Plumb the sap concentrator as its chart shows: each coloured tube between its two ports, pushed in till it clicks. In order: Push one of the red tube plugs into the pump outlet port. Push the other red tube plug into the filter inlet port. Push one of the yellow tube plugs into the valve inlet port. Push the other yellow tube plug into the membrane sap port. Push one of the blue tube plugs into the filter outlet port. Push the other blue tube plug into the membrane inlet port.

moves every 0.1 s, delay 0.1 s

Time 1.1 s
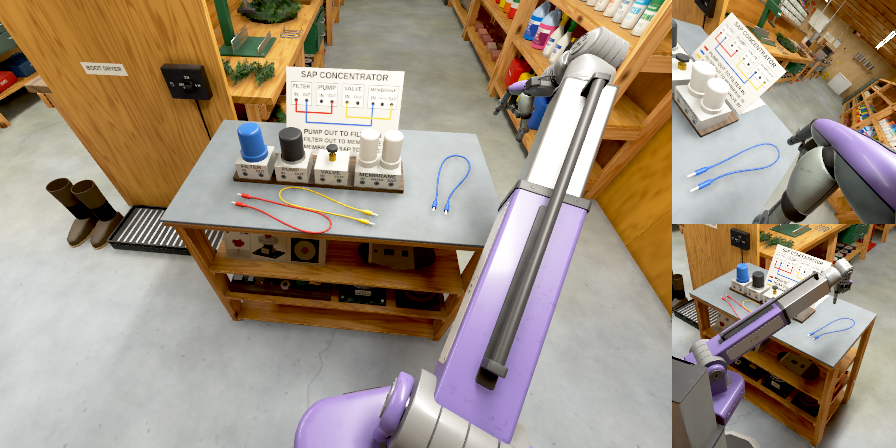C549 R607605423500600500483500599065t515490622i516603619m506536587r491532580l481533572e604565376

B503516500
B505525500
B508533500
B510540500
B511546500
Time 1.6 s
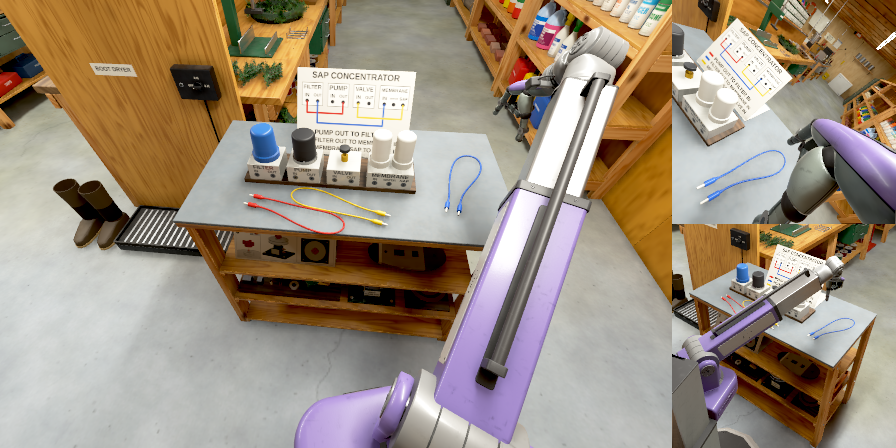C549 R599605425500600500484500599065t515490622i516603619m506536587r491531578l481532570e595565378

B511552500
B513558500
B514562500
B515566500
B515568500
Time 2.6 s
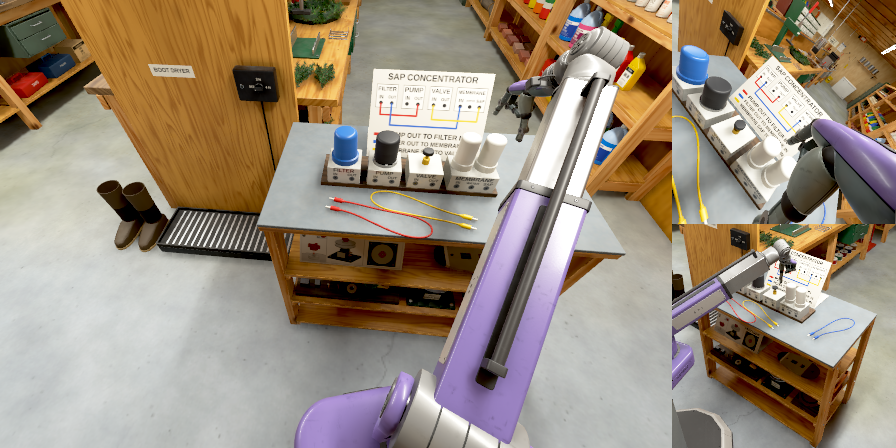C549 R599603425500600500483500599065t515490622i516603619m506536587r491531578l481532570e596563378

B514561500
B513557500
B511550500
B510544500
B509537500
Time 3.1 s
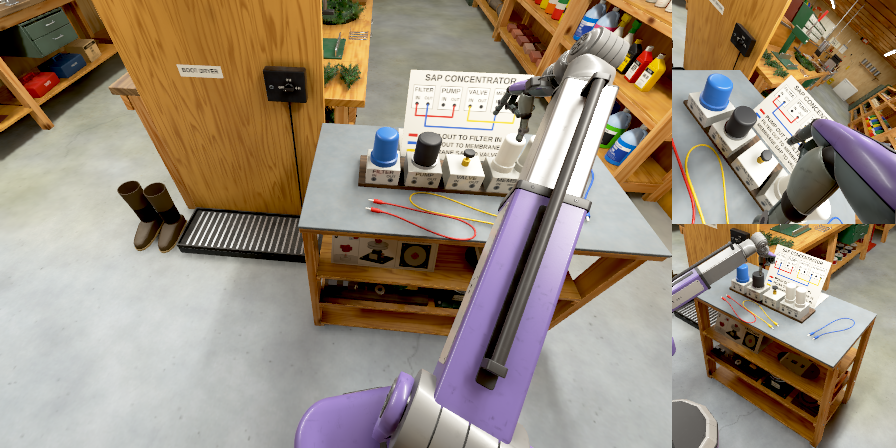C550 R604602420500600500484500599065t515490622i516603619m506536587r491531578l481532570e601562373

B507530500
B505522500
B503514500
hold
hold
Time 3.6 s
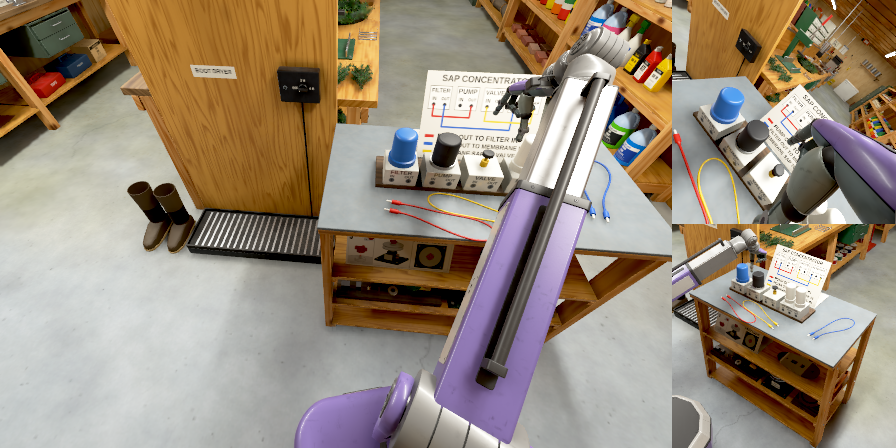C549 R609602422500600500484500599065t515490622i516603619m506536587r491531578l481532570e605562375

hold
R496504499500501501500t500504500i500497501
R490510498500502502500t500507500i500494502
R482520496499505505500t500510500i499491503
R475528495499507507500t500511500i499490503
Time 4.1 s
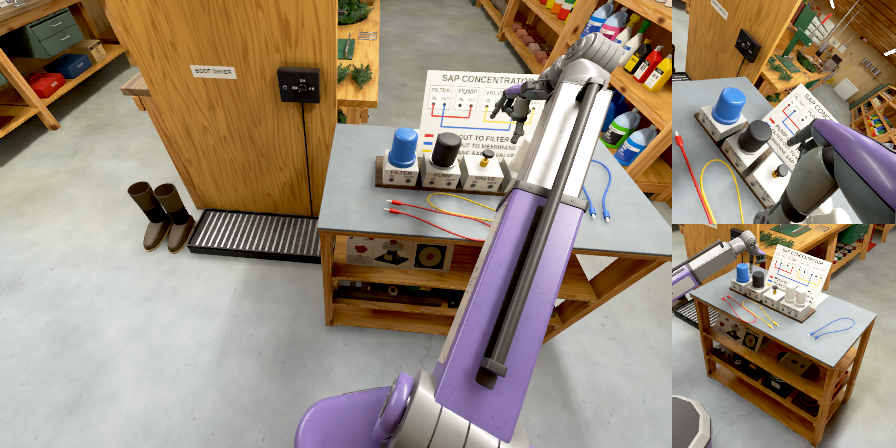C549 R604608422496600499489500599053t515498622i515596621m506536587r491531578l481532570e603566375

R468536494499508509500t500510496i499490497
R464540494500509510500t500511489i500489491
R463542493500510510500t500510487i501489485
R462543493500510511500t501509489i502490486
R461543493500510511500t501509493i502490492
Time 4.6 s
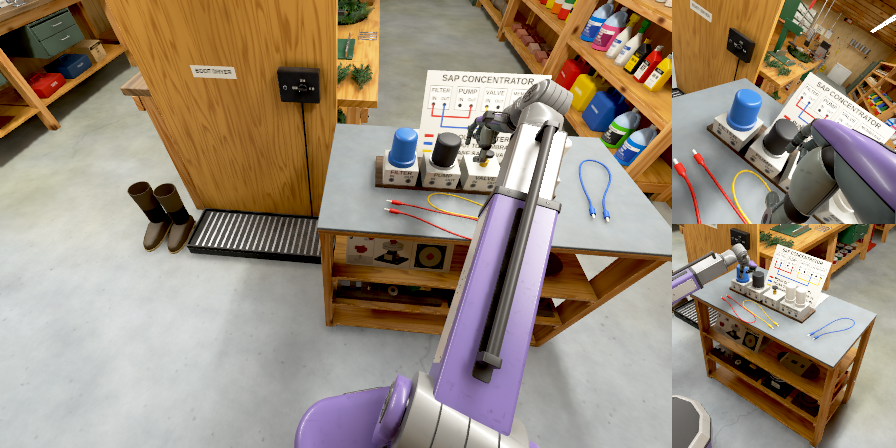C549 R588626419481598500503500600030t515513610i516580609m506536587r491531578l481532570e590584369

R462543494501510511500t501509495i501490497
R462543493501510510500t501510496i501491499
R462543493502510510500
R462543493502510510500t501504499
R462543494502510511500t500503500
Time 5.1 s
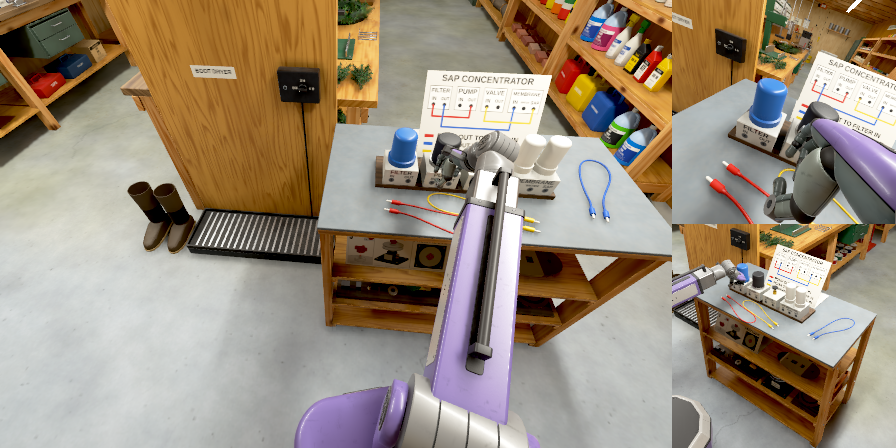C549 R567649416463592508521500598013t517525604i517569605m506536587r491531578l481532570e576605362

R464543494503510510500t500501500i500497499r500500499
R467542494503509509500t500499500i500499500
R474537494502507507500t500499500
R483531496501505505500t500501500
R491522498
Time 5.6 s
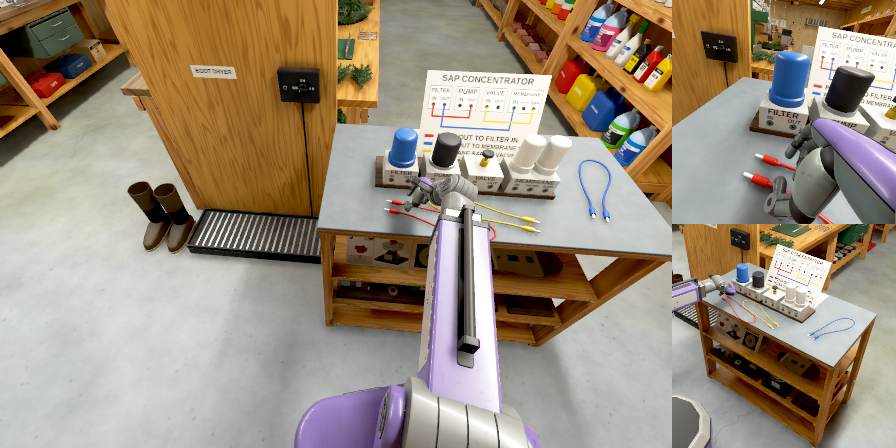C549 R553668415453587516533500594011t517526604i518568605m506536587r491531578l481532570e564623355

R497513499501501501500
R500506499
hold
hold
R500499500
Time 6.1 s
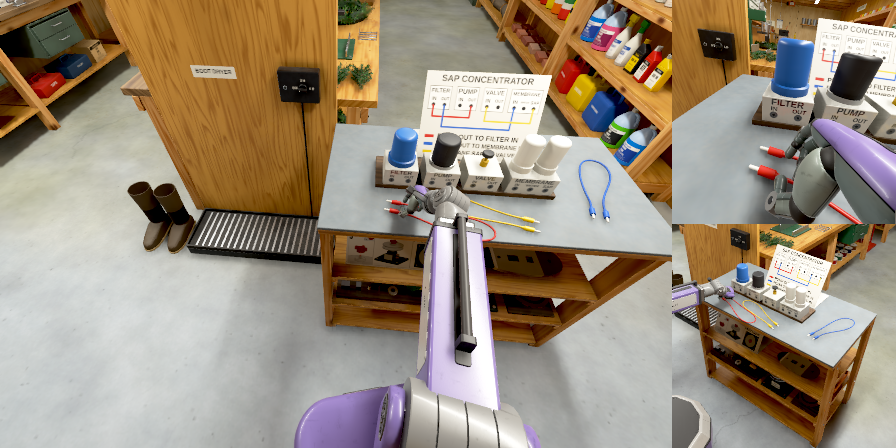C549 R553670415453586517534500594010t517527604i518568605m506536587r491531578l481532570e564627355

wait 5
R500499499
hold
hold
hold
R497503499
R493507499
R488513500
R487516501500500499500
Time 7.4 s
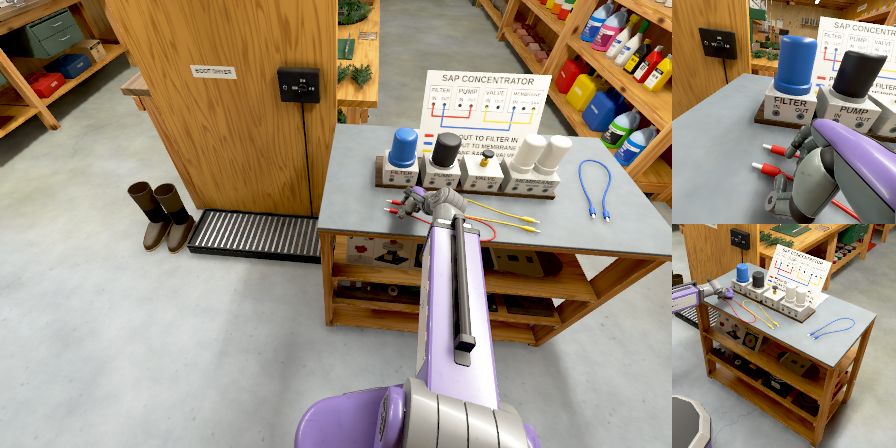C549 R549674415453586517534500594010t517527604i518568605m506536587r491531578l481532570e562629355

R491514502
R496510502
hold
R500501500
hold
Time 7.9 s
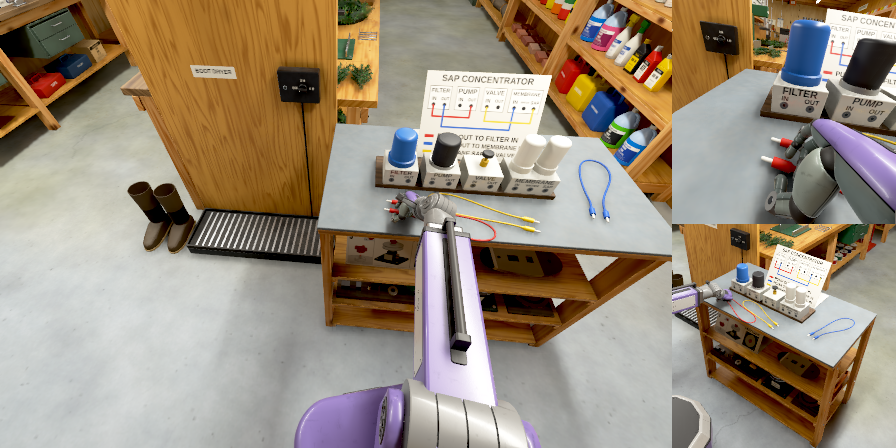C549 R548678415453587517534500594010t517527604i518568605m506536587r491531578l481532570e559632355

hold
R500500500
R500501501
R500503502
R501503502
R501503501
R500502501
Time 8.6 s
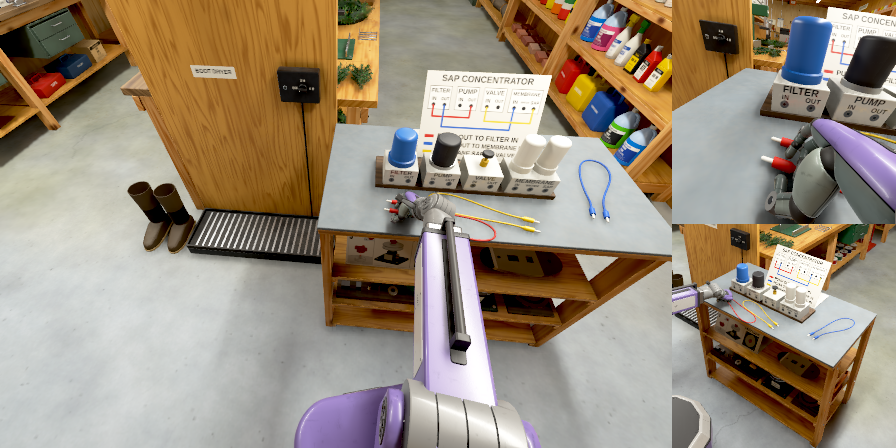C549 R548679416453587517534500594010t517527604i518568605m506536587r491531578l481532570e560633356

R500503501
R500503502
R501503501
R500502501
R500502501
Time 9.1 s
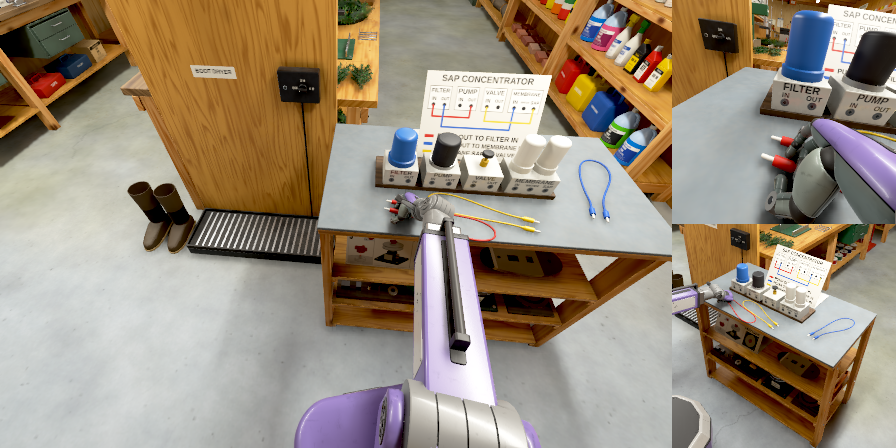C549 R548680417453587517534500594010t517527604i518568605m506536586r491531578l481532570e560634357

R500503502m500500501
R500499499
Ri499502501
hold
R500500500i500501500
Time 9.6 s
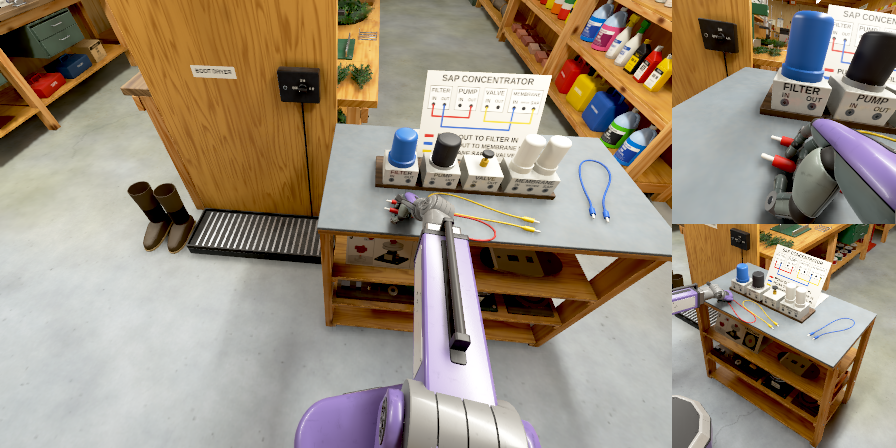C549 R548680417453587517534500594010t517527604i517568605m506536587r491531578l481532570e559634357

hold
Rm500501501
hold
hold
hold
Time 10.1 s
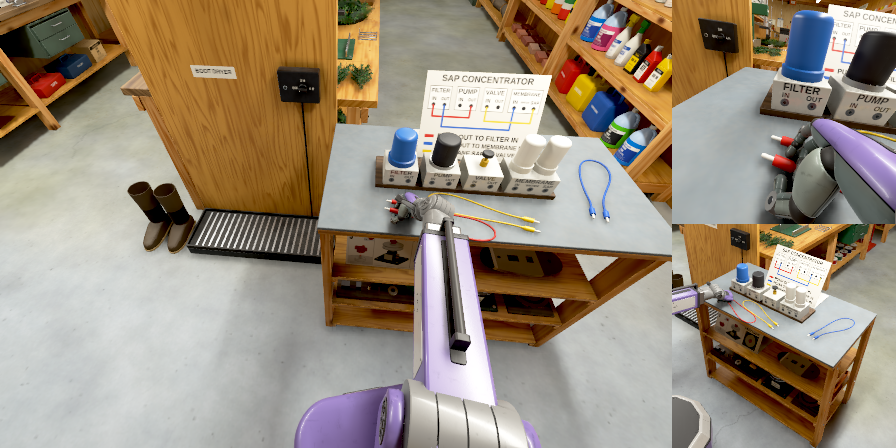C549 R548680417453587517534500594011t517527604i518568605m506537587r491531578l481532570e560634357

hold
R499501500500499501500
R499502500t500502500i500499500m500500501
Rt500505500i500495500
Ri500496500m500500501
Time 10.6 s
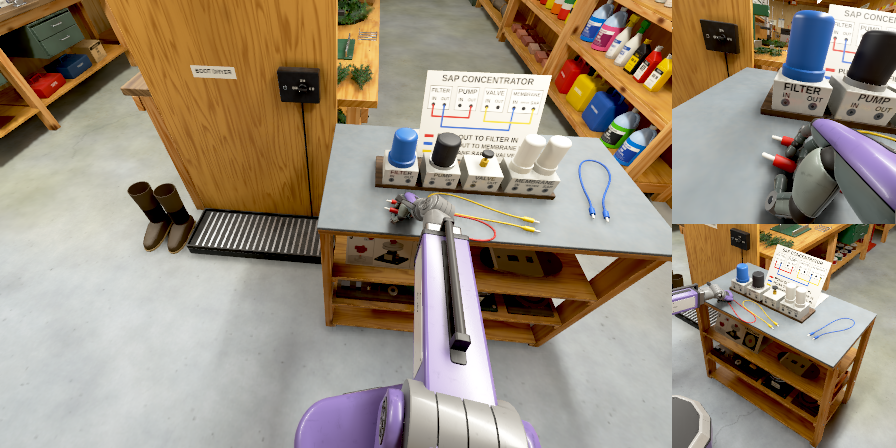C549 R548680417453587517533500594008t517529604i518567605m506536586r491531578l481532570e560635357

Ri500496500
Rt500502500i501495500m500500501
hold
Rt500502500i500501500
Rt500503500i499502500
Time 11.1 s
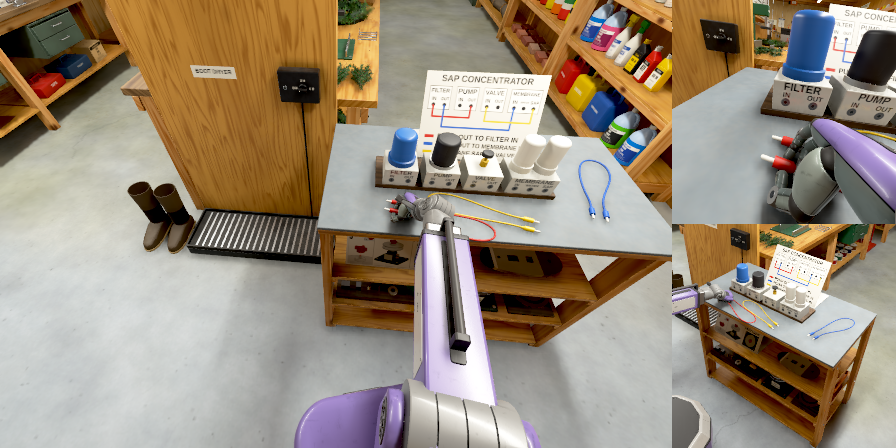C549 R548680417453587517533500594001t518533604i519562605m506536586r491531578l481532570e560635357

hold
Rt500503500
Rt500500499i500498499
Rt500505497i501493497m500499498r500499497l501499498
Rt501509494i502489494m500498496r500499496l502499496
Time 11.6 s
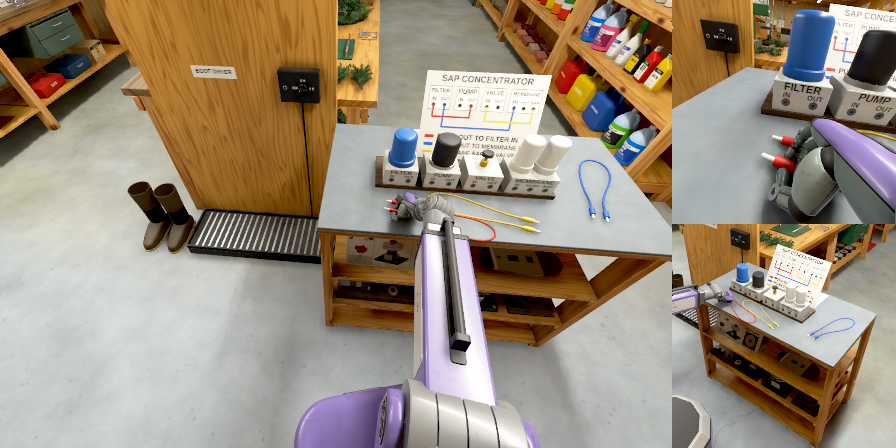C549 R548681417453587517533500594000t518535603i518562604m506536585r491531577l482532570e560635357

R500501500t501511494i502488494m500498496r500499496
R500500500t501511495i502489494m500498496r500499496l502500496
R500496500t500507497i501493497m500499496r500499496l502500496
R500492500t501509496i502491496m500499496r500499496
R500485500t500505498i501495498m500499496r500499496l501499496
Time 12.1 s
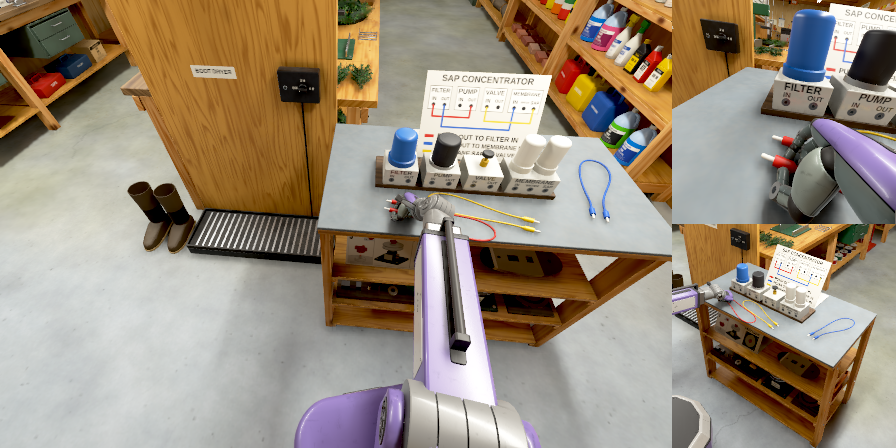C549 R547679417453587516533500594000t518536603i519561604m507533579r492530572l483531563e560634357

R501481499t500504498m500499496r500499496l500499496
R501485499m500499496r500499496
Rm500499496r500499496l500500497
Rm500500496r500500496
hold
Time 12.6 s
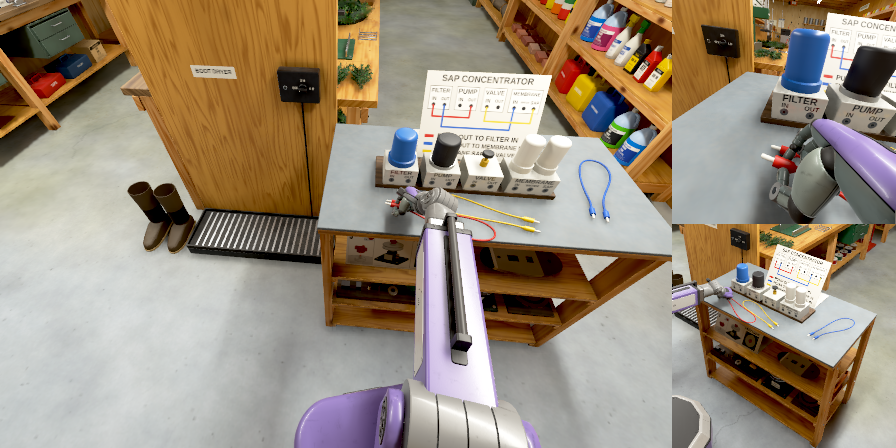C549 R548674417453587516533500594000t517536603i519561604m507532573r492528567l483530558e560630357

hold
Rm500500498r500500497l501501499
R503499500500501500500t501508497i501492496l501500500
R508498500500503500500t501509496i501491495
R517496500500505499500i502491495
R527495500499508498500
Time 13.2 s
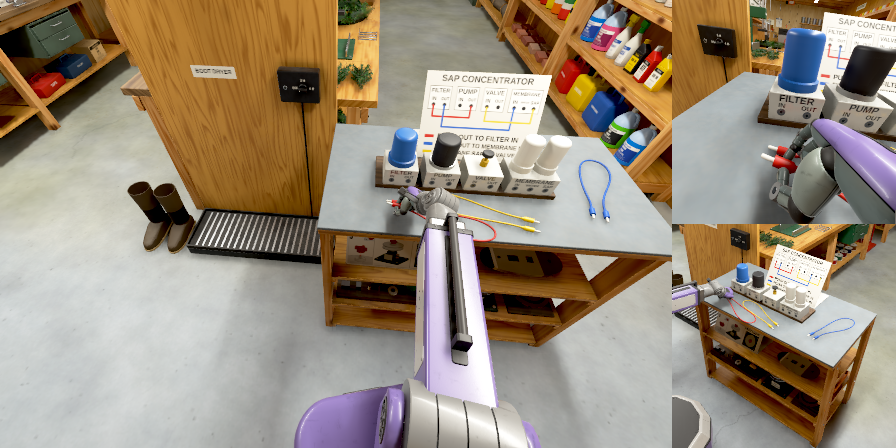C549 R551674417454587518536500593000t518536603i519561604m507532570r492528565l483531557e561629357

R535493500499511498500
R540493500499513497500
R540493500499516497500t502511494i502489494
R537494500498519497500t501513492i502487492
R531496499498521498500t502515492i503486491
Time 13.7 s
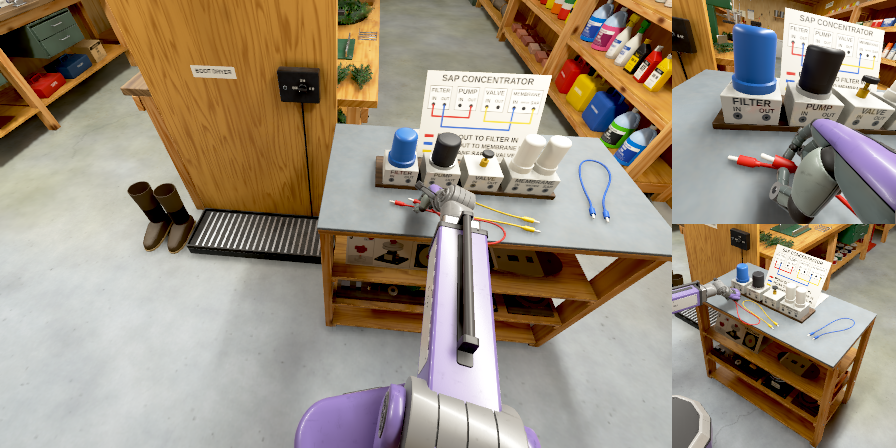C549 R569671418462589526557500582000t518536603i520560604m507532570r492528565l483531557e567626356

R525498499499523498500t502517490i502484489
R520499499499524498500t503519489i503483488
R516499500499523499500t503519488
R515499500499523499500i504482487
R515500500499523499500
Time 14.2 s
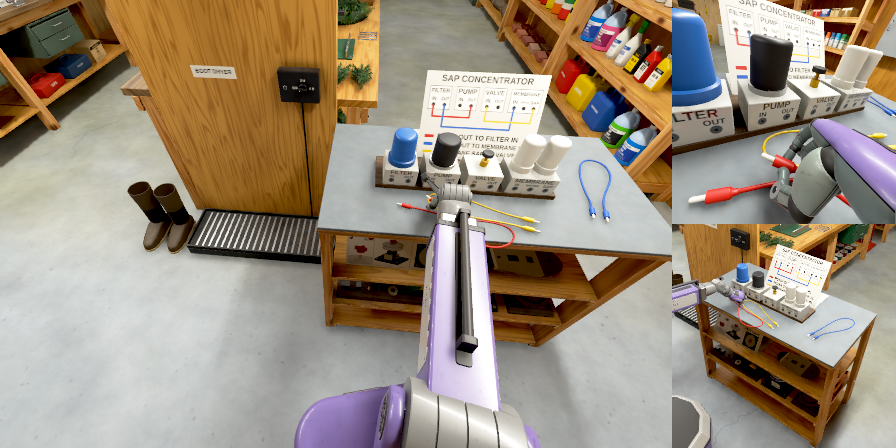C549 R579671418475590536583501555000t518537604i519560604m507532570r492528565l483531557e564625357

R515500500499523498500
R516500500499523499500
R517499500499524499500
R517499500498525499500
R515500501498524499500
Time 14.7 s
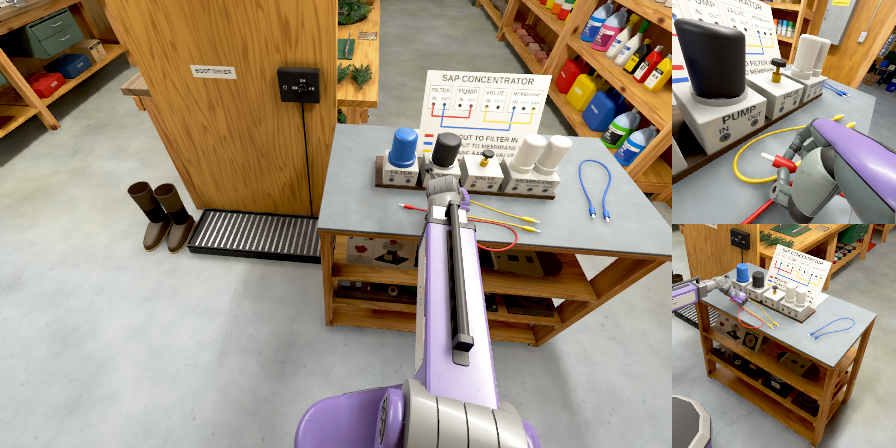C549 R589670418493591541599501515000t518537604i519560604m507532570r492528565l483531557e560625364

R514502503499522499500
R512503505499517499500
R509504508499512500500
R506503509499508500500t502518489i503484489
R503503508t502513492i502488492m500500499r500500498l500500499
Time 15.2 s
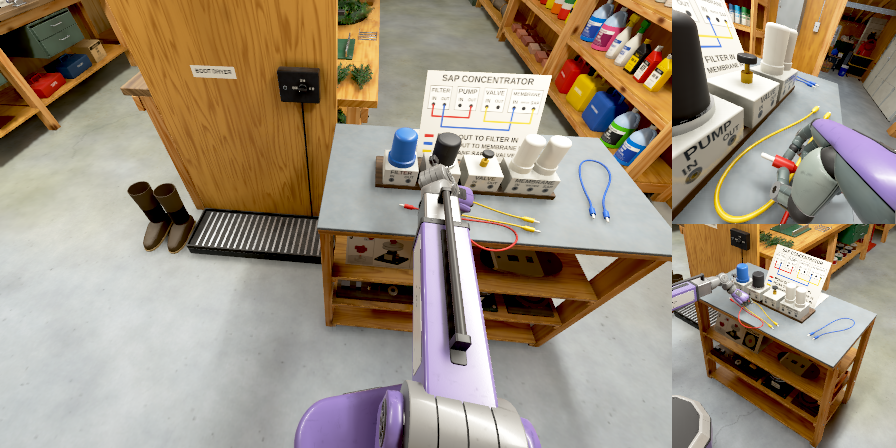C549 R594672421503591541600500492000t518537604i519560604m507532570r492528565l483531557e560626375

R501502506t501509495i501492495r500500497
Rr500500498
Rl501500501
hold
hold
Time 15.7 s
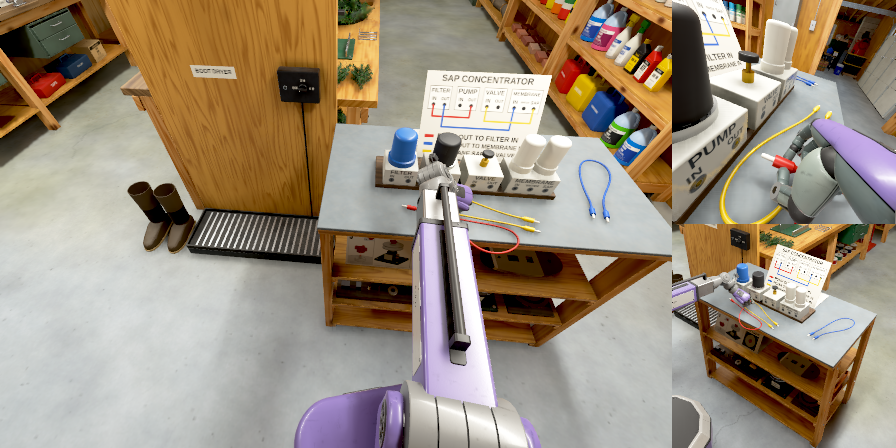C549 R594673423504591541600500491000t517536604i519560604m507532569r492528563l483531556e560627377

hold
hold
hold
hold
hold
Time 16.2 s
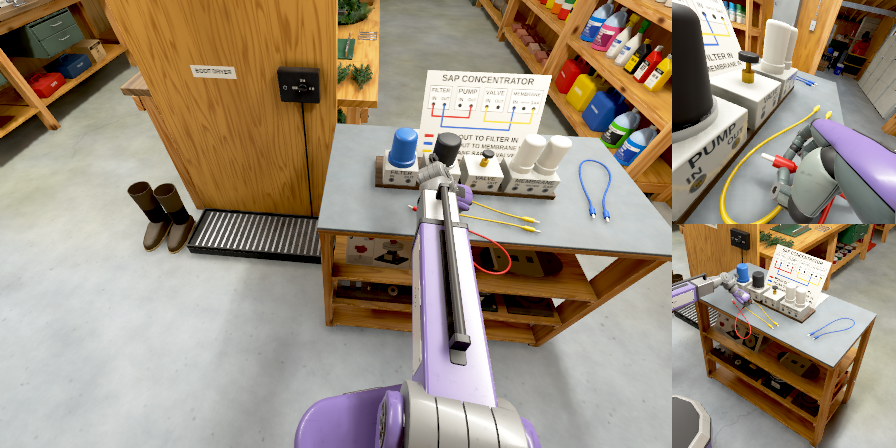C549 R594673423504591541600500491000t517536603i519561604m507532569r492528563l483531556e560627377

hold
hold
hold
hold
hold
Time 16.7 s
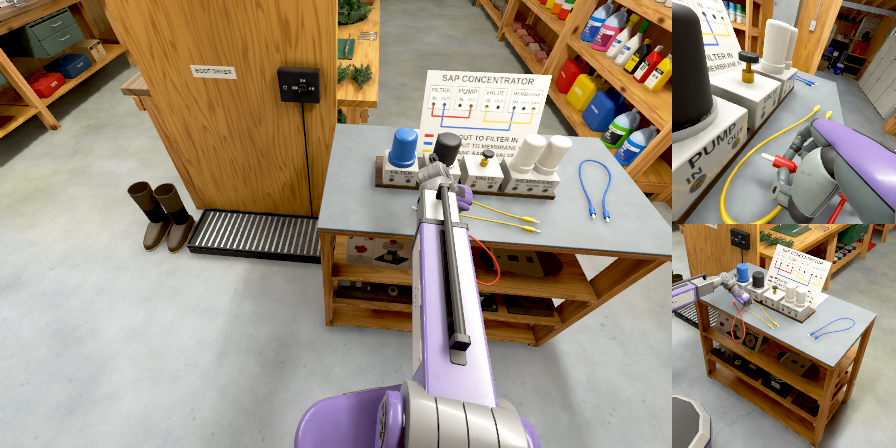C549 R594673423503591541600500491000t517536603i519561604m507532569r492528563l483531556e560627377

hold
hold
hold
hold
hold
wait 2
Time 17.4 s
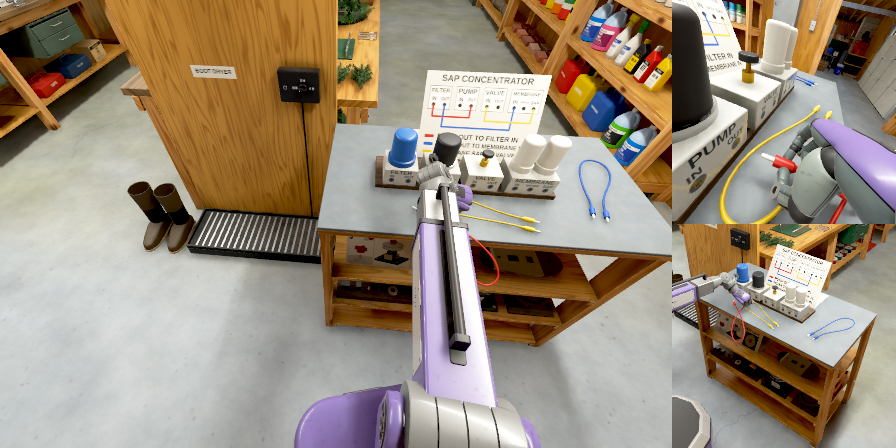C549 R594673423503591541600500491000t517536603i519561604m507532569r492528563l483531556e560627377

R500500503
R500500508500501500500
R501500514
R501499518500501500500
R501499516
R500499513
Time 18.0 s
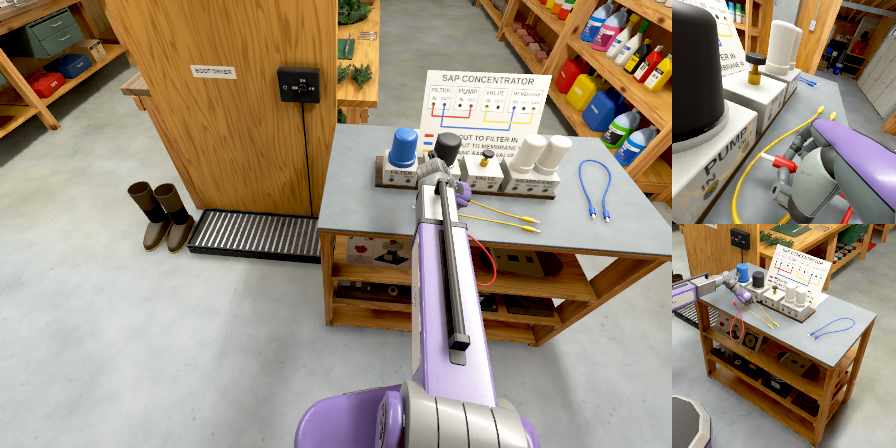C549 R594673428504591540599500490000t517536603i519561604m507532569r492528563l483531556e560627384

R500500509
R501499507
R501499506
R501499505
R500499505
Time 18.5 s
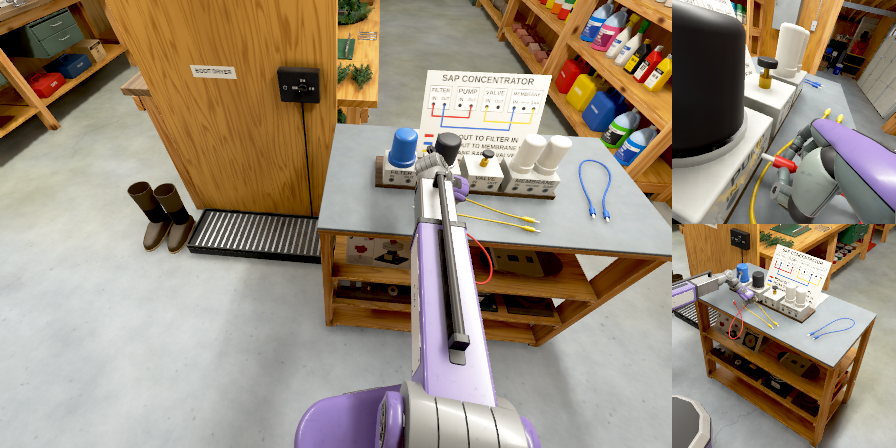C549 R595673433504591540599500490000t517536603i519561604m507532569r492528563l483531556e560627387

R500499504
R500498505t502511494i502489494m500500501r499501499
Rt502513493i503487493
R499498502t502515491i503485491
Rt503516490i503484489
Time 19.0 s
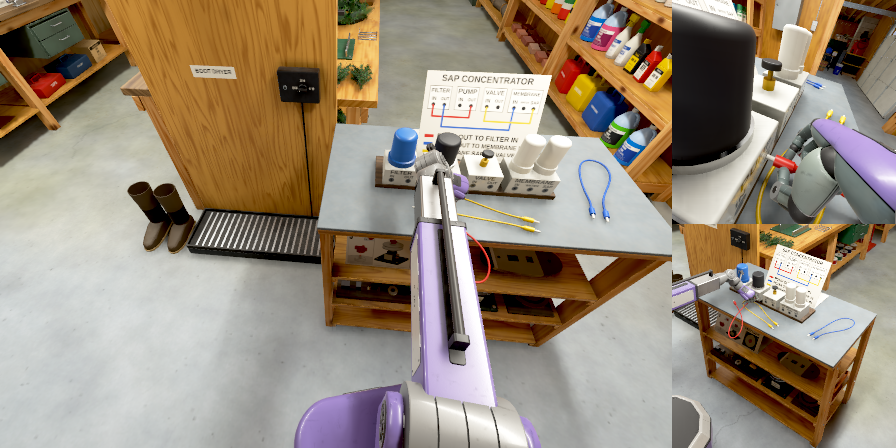C549 R595672434504591540599500490000t518537603i522561605m507532570r492529564l483531556e560626389

R499499502500500500500t503517489i500482487
Rt503518488i502481487
R500500500
hold
hold
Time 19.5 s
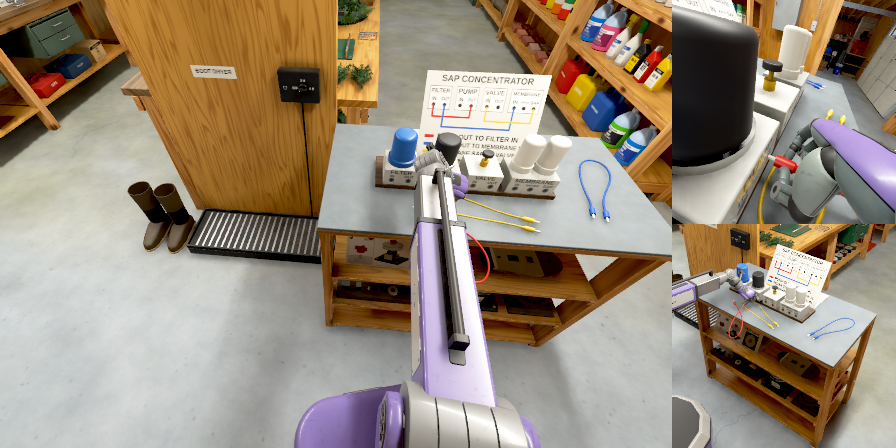C549 R595672435504591540599500489000t517537603i519561604m507532570r492529564l483531556e560627389

hold
R500499503
R500499507
R500499509
R500500509
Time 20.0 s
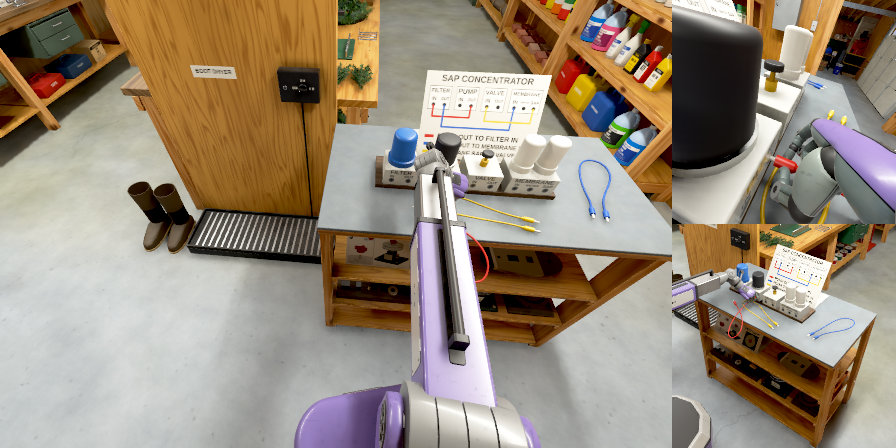C549 R595672437504591540599500489000t516537603i519561604m507532570r492529564l483531556e561626391

R500499509
R500499511
R500499512
R500500513
R500500511
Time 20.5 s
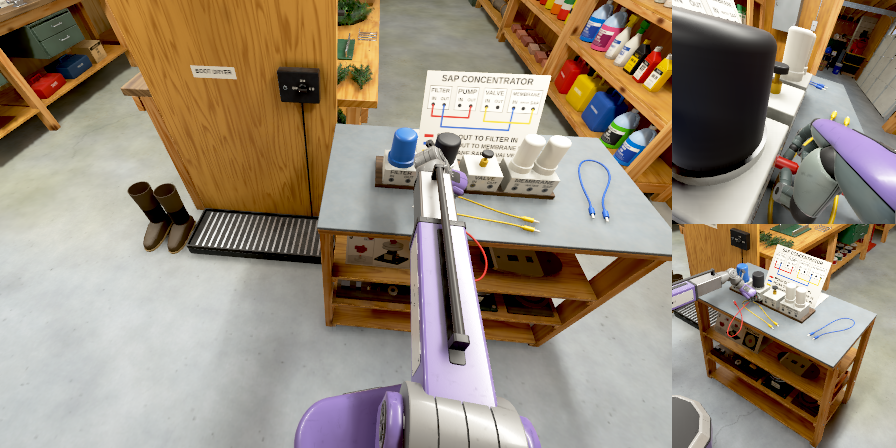C549 R594674437505591541599500488000t514537603i519561604m507532570r492529564l483531556e559628392

R500500511
hold
R499500508
R499500504
R498500500
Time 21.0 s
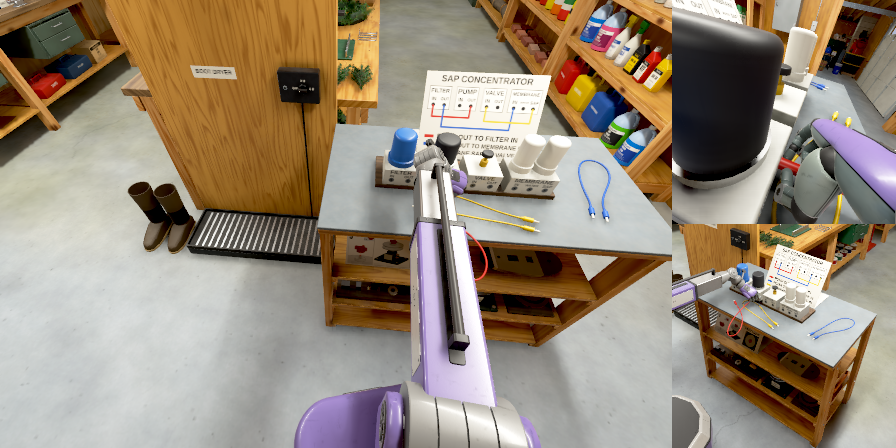C549 R594674437505591541599500488000t514537602i519561604m507532570r492529564l483531556e559628392

R498500497
R498500496
hold
R499499498
hold
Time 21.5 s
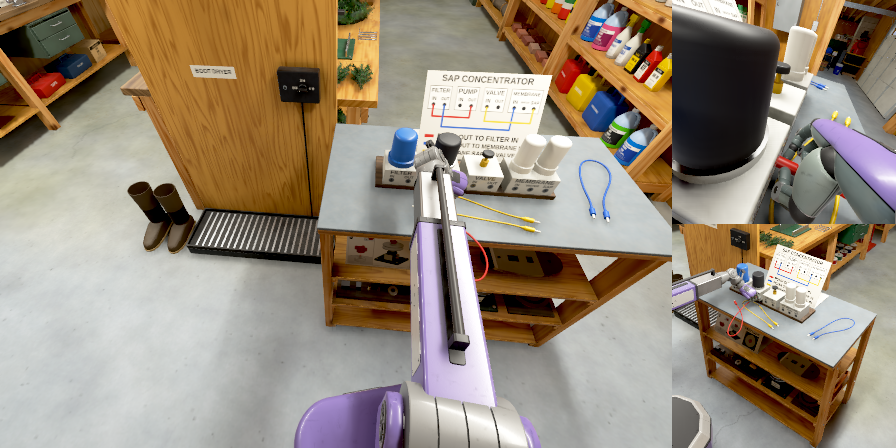C549 R595673438504591540599500490000t516537603i519561604m507532570r492529564l483531556e561627392

hold
hold
R500499499t503518489
hold
hold
hold
R500499499
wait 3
Rt502513492i502486491r500500499l500500501
Rt501504498i501496498r500500499l500500501
Rt500499500i500501500r499500500l501500500
Rr499500500l501500500
Rt500499500i499500500r500500499
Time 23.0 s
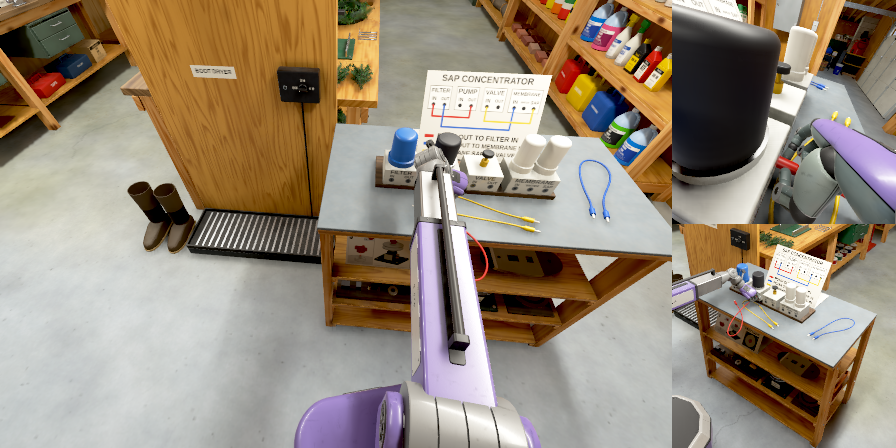C549 R595672438504591540599500490000t515536603i519563605m507532570r492529564l483531556e561626393

Rt500499500i499500500r500500499
Rt500496501i499502500
Rt500493501i499505500m500501506r500500503l500501504
Rt501493501m500502509r500501507l500500505
Rt502497500i500502500m500502509r500501505l500501510
R500498499t502498500i500501500m500503509r499502509l500500506
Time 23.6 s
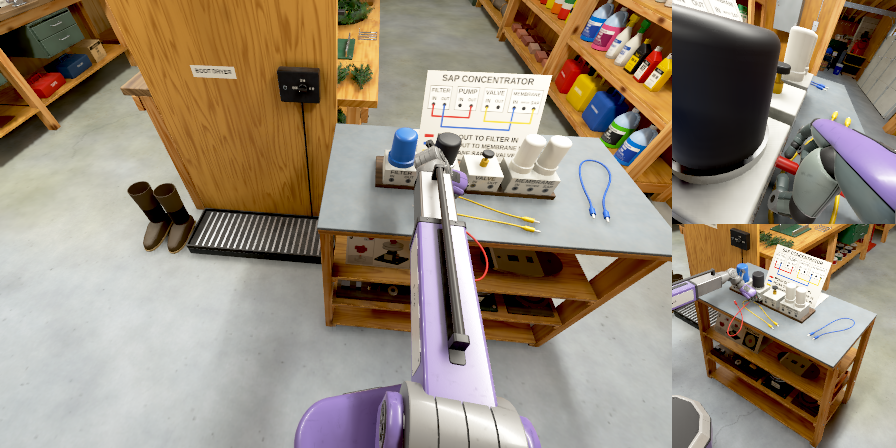C549 R595673438504591540599500490007t516529604i518568605m507534578r492529569l483531561e561627393

R499495496i499501500m499502508l500501508
R498491493m499502507r499501506l500501506
R497486490500498500500t500499500m500501503r500501503l500501505
R496484487501494500500m500501502
R492484483502486500500l500501502
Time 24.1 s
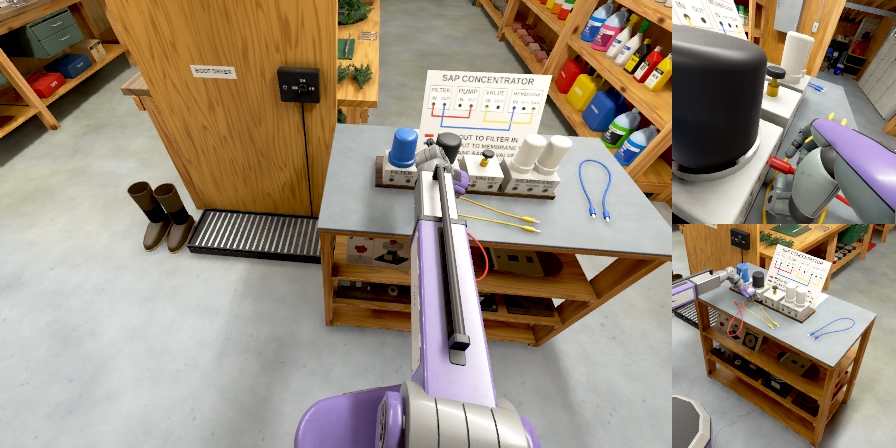C549 R594668435503591541600500493010t517527604i517569605m506536586r491531578l482532569e560623388

R488487480502478500500
R483492478503471501500
R481497478504466501500
R478500477504462502500
R478502477504461502500
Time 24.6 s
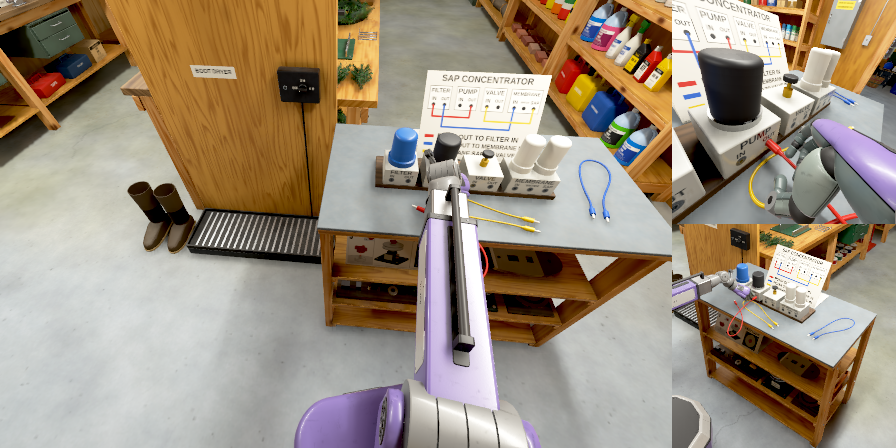C549 R585665425481589541591500541011t517527604i517569605m506536587r491532578l482532570e564621366

R479503478504463503500
R482505481503467503500
R487508486503474502500
R491510491502482502500
R495511495
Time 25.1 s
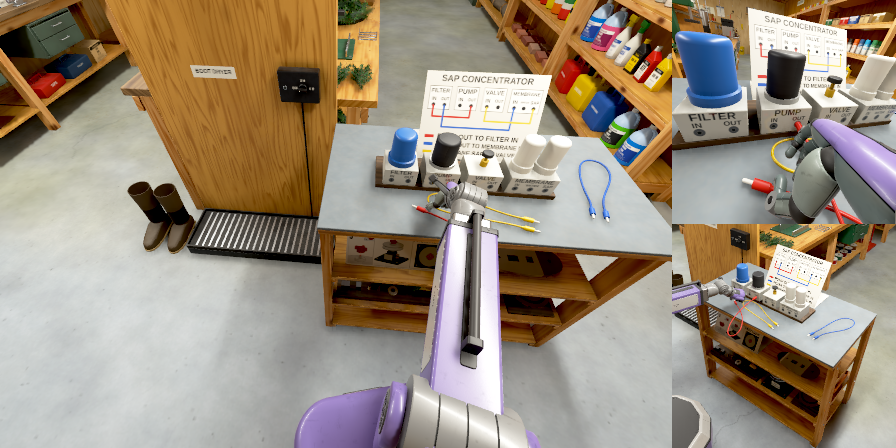C549 R576668417461587531561499579011t517527604i517569605m506536587r491532578l482532570e572625354

R498509498500496501500
R500505499
hold
hold
R500500500
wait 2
R500500500
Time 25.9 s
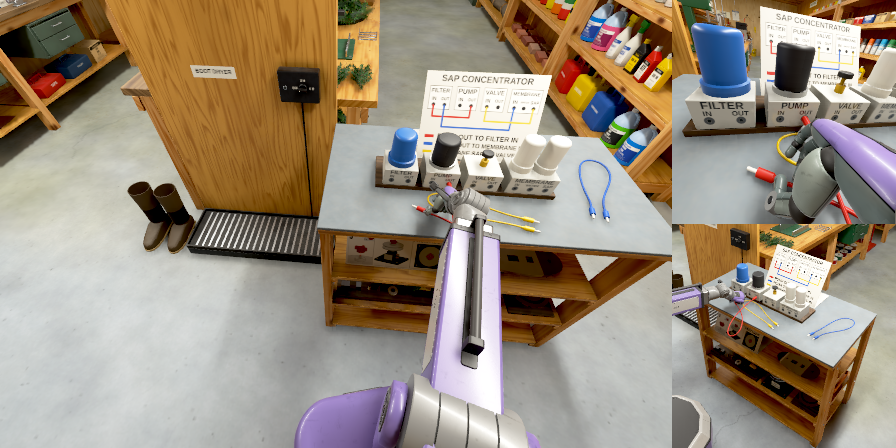C549 R575671416459587529558500581011t517527604i517569605m506536587r491532578l482532570e573627354

R497503501
R493507503500501500500
R489512506
R487516507500501500500
R490517505500501500500
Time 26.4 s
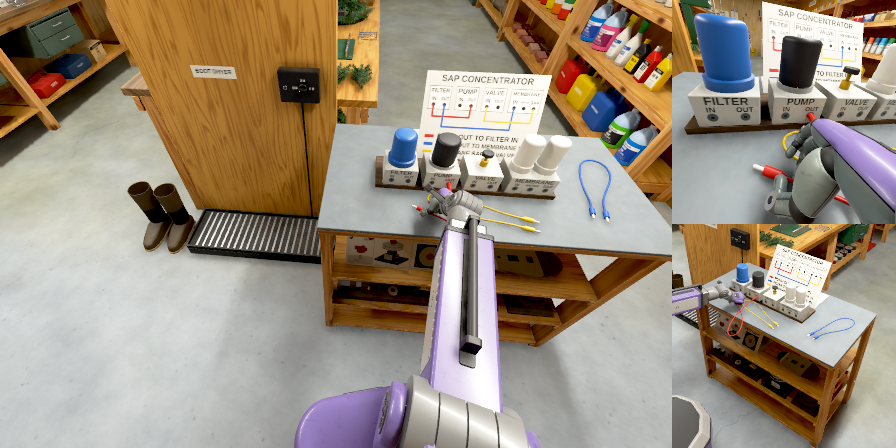C549 R571675419460587530559500580011t517527604i517569605m506536587r491532578l482532570e570631356

R494515502
R498510500
R500507500
hold
hold
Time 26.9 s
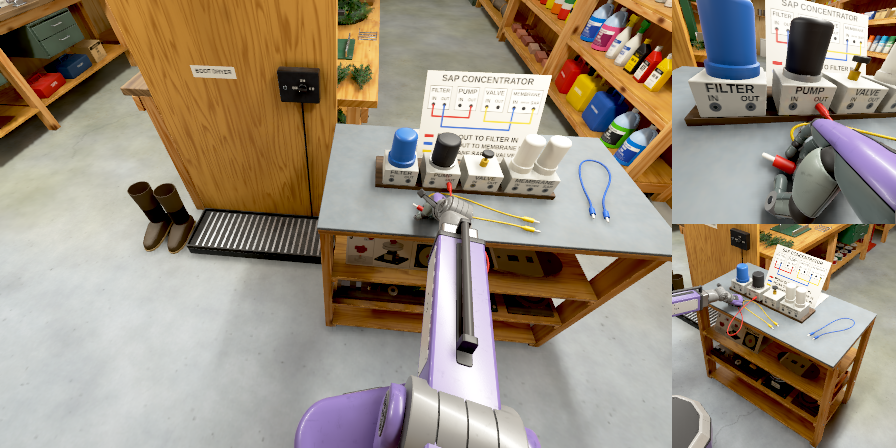C549 R570680419460587530560500580010t517527604i518568604m506536587r491532578l482532570e569635356

R500501499t500502500i500499501
Rt500505500i500496500
hold
Ri500496500
Rt500502500i501496500
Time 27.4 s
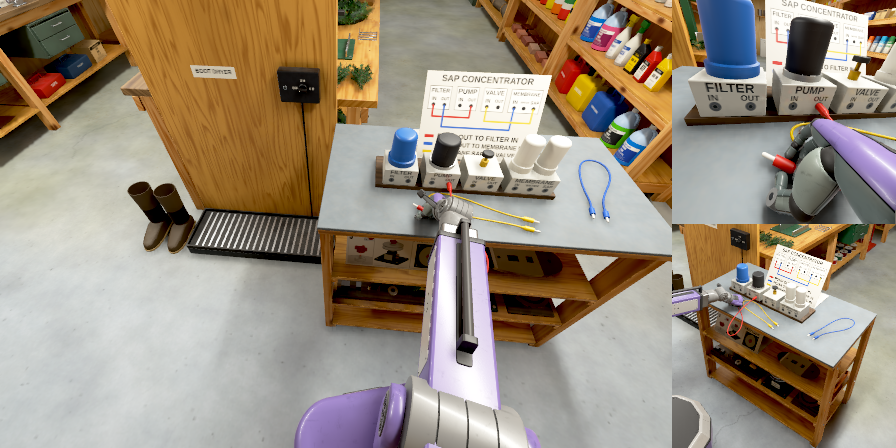C549 R570680419460587530560500580004t518531604i518565604m506536586r491532578l482532570e569635356

Ri501496500
Rt500502500i501496500
Rt500503500i499500500
Ri499501500
Rt500501499i500497499
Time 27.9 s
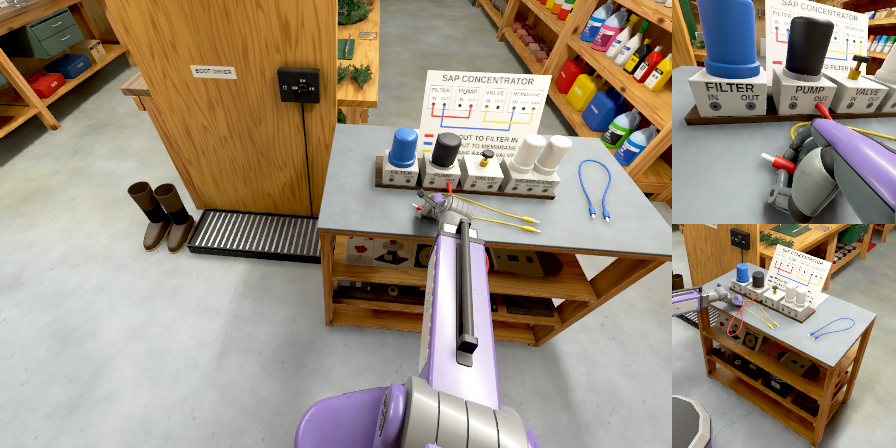C549 R570680419460587530560500580000t518534604i518562604m506536586r491532578l482532570e569635356

Rt500505497i501492496m500499497r500499497l501500498
Rt500509495i502488494m500498496r500499496l501499496
R500499500t501512494i503488493m500498496r500499496l502499496
R501496500m500498496r500499496l502499496
R501491500t501508497i501492496m500498496r500499496l502500496
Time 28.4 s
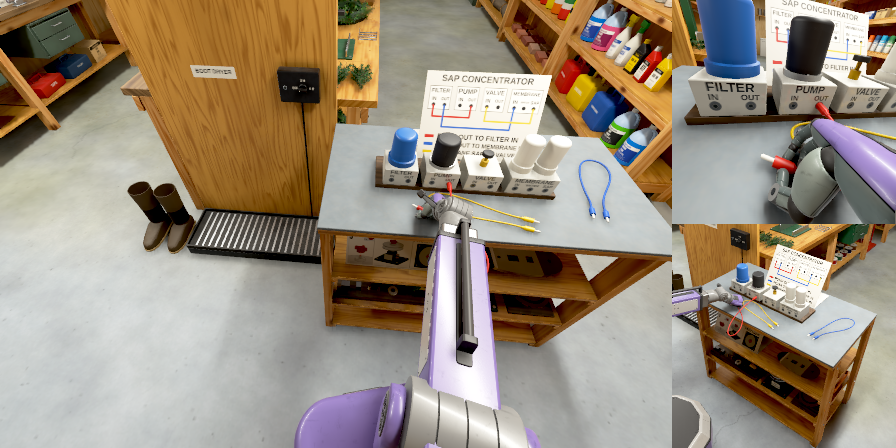C549 R570680419460587530560500580000t518535604i524558603m506534582r492531575l483531566e569634356

R500485499t500505498i496495498m500499496r500499496l501499496
R500481499m501499496r500499496l501499496
R500485500t501506497m501499496r500499496l500499496
Ri500493496m500499496r500499496
R500499500500500501500m500499496r500499496
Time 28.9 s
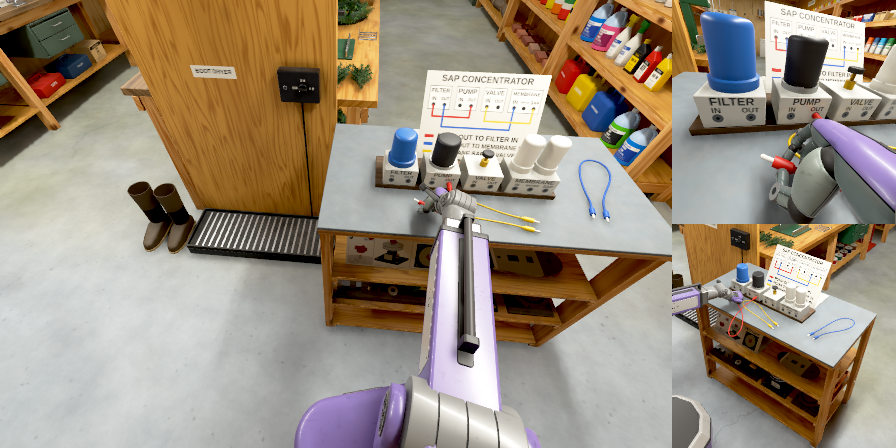C549 R570674419460587530560500580000t518535605i519560605m507532576r492529569l484530559e569630356

Rm500500496r500499496l500501499
hold
hold
R498499499500503499500t501509495i502491494m500500498r500500497
R495499500499506499500i502490494
